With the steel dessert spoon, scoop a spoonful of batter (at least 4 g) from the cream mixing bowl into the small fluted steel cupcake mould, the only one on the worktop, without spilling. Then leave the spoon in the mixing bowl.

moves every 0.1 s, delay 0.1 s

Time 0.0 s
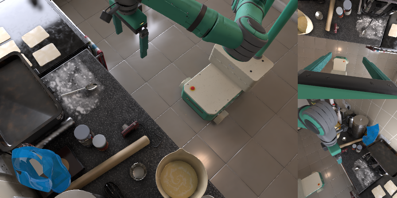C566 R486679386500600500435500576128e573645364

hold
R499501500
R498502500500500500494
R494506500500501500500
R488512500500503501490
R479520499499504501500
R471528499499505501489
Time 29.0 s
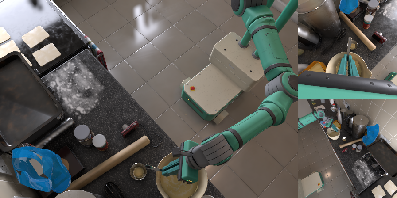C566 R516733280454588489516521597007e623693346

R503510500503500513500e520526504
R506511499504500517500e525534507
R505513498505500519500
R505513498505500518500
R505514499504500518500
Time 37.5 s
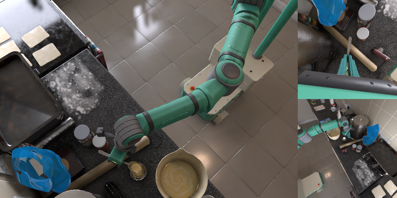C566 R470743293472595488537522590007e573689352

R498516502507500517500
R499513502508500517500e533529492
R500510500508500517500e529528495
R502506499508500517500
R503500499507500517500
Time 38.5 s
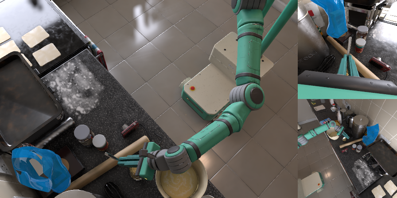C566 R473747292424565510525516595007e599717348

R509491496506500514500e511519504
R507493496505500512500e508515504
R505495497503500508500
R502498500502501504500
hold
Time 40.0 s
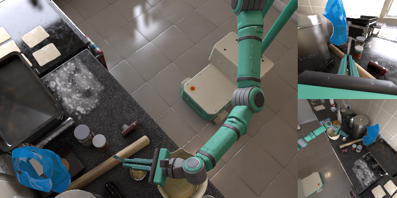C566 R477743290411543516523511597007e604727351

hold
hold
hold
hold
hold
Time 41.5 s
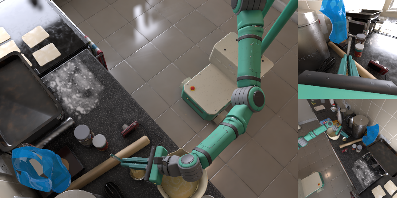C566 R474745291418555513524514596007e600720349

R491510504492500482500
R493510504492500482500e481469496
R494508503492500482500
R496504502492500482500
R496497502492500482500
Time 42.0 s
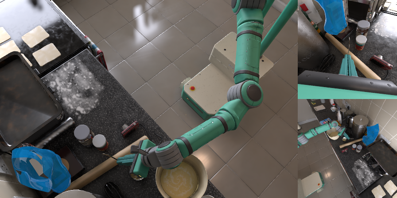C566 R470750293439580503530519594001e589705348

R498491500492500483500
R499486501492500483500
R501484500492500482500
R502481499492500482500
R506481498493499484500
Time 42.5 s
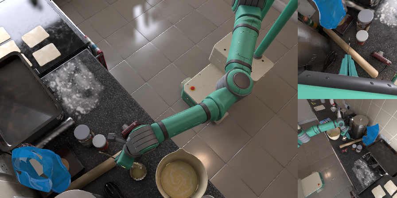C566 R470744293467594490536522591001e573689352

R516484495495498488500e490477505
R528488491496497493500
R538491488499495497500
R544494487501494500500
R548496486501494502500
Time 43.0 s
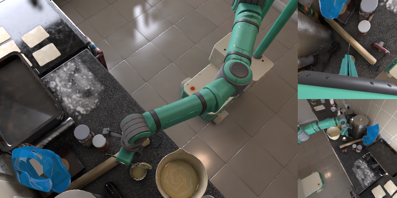C566 R481738290482597483535523591001e576682351

R548496486501494504500e551501489
R542497488503495506500e548502492
R536498490505497508500
R528500493508499511500
R522501495509500515500
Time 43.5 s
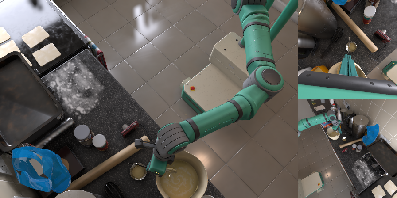C566 R505736283473595486524521595001e606686345

R520502495509500516500
R520502495509500517500
R519504496509501517500
R519507495509501517500e528529504
R516511496508501518500
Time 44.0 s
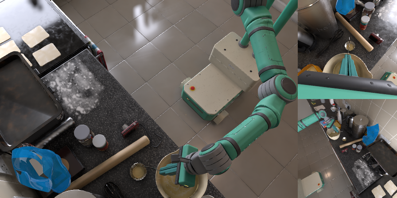C566 R516737280446584501520511597001e623701346

R514516496506500518500
R511521497505500517500
R509523498504500514500
R505523499503500510500
R502521500501500506500
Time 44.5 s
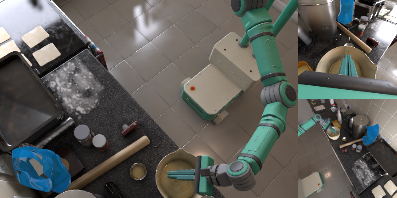C566 R522746278425566508517507598001e630718350

R499518501500500502500
R499512500e500503501
R498507500500500499500
hold
R500503500
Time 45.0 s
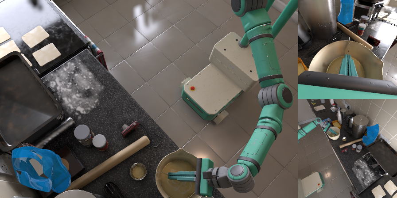C566 R522754278422562509517507598001e631724352

hold
hold
hold
hold
R500501500500500500527
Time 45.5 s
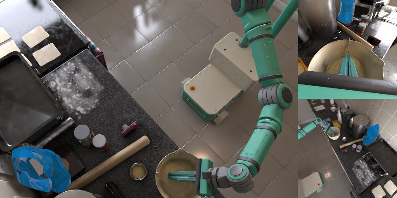C566 R522754278423563509517507598001e631724352

hold
hold
hold
R500499500
R501497500
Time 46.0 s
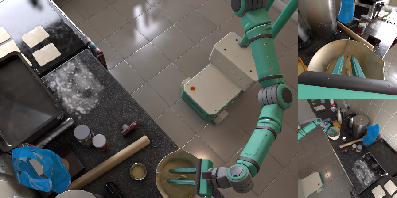C566 R522755278423563509517507598028e631724352

R503493500
R507488499
R510480500500500500503
R512472502
R509465505500500500505e512484499
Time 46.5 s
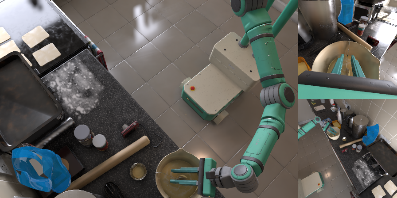C566 R525749278422563509517507598031e633722351

R505459508e512480498
R501455512500500500508e510479498
R498452515e508479498
R497455515500501500505e505479498
R498462512e504481498
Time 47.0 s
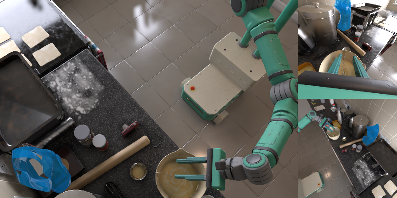C566 R527725284423563508517507598049e639710350

R498471509
R499483505
R499493502
hold
hold
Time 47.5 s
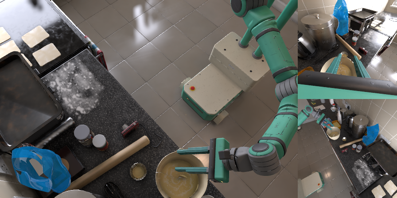C566 R527715287423563509517507598049e640706350

R500500500
hold
hold
hold
hold
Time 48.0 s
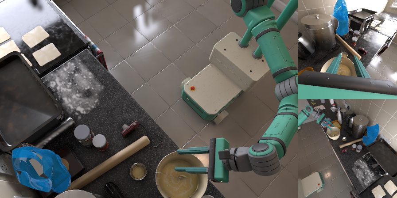C566 R527714287423563509517507598049e640706350

hold
hold
hold
hold
hold
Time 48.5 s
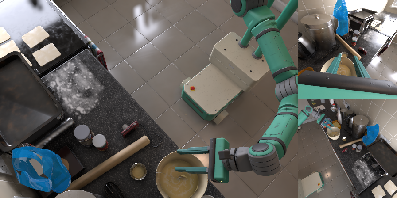C566 R527715287423563509517507598049e640706350

hold
hold
hold
hold
hold
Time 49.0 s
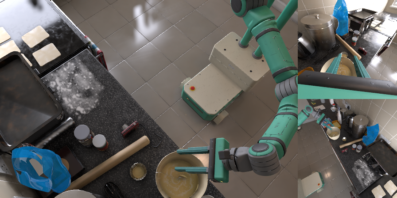C566 R527715287423563509517507598049e640706350

done
